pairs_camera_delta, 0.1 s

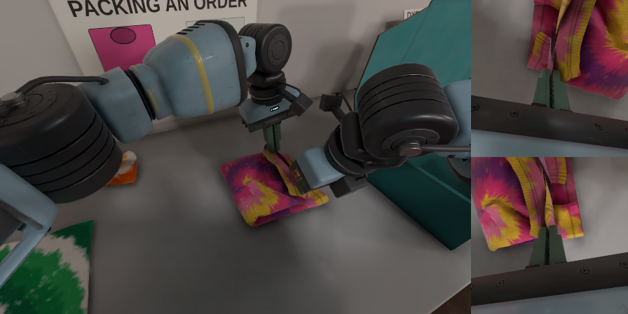R 131 54 390, -15 47 87, 93 -23 29, 3. L 86 -26 480, 20 73 65, -92 37 -13, 3. Base. Head 0 42. Camera 361, 0 -74 -67

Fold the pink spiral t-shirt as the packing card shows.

R: position x=+4 y=+5 z=+6 rotation rx=+0.0 ry=-0.2 rz=+0.2 grip=-2 | L: position x=+3 y=+6 z=+7 rotation rx=+0.1 ry=+0.0 rz=+0.0 grip=-3 | base forward=+0 left=+0 turn_left=+0.0
